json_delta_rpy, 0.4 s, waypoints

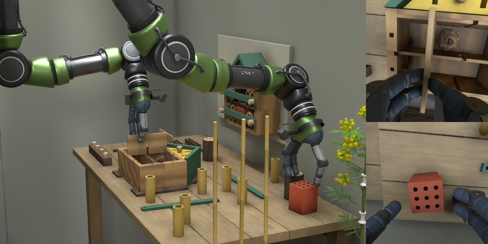R 616 -364 94, 0 2 -100, 1 100 2, 69, tips 0 -43 145, 12 43 147, -12 42 146. L 401 94 128, 2 9 -100, -18 -98 -10, 0, tips 0 7 144, 12 -9 146, -12 -9 146. Base. Camera -424 -1413 555, 53 82 -22, 84 -55 -1

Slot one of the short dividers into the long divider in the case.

{"right": {"position": {"x": 0.0, "y": -0.1, "z": -0.1}, "grip": 0.55, "thumb": {"thumb_x": 0.0, "thumb_y": 0.1, "thumb_z": -0.2}, "index": {"index_x": 0.0, "index_y": -0.1, "index_z": 0.1}, "middle": {"middle_x": 0.0, "middle_y": -0.2, "middle_z": 0.0}}, "left": {"position": {"x": -1.1, "y": 0.5, "z": -12.4}, "rotation": {"roll": -0.1, "pitch": -0.6, "yaw": 0.1}, "thumb": {"thumb_x": 0.0, "thumb_y": -26.0, "thumb_z": -16.0}, "index": {"index_x": 0.0, "index_y": 24.5, "index_z": -13.5}, "middle": {"middle_x": 0.0, "middle_y": 23.6, "middle_z": -12.7}}, "base": {"forward": 0.0, "left": -0.2, "turn_left": 0.0}}
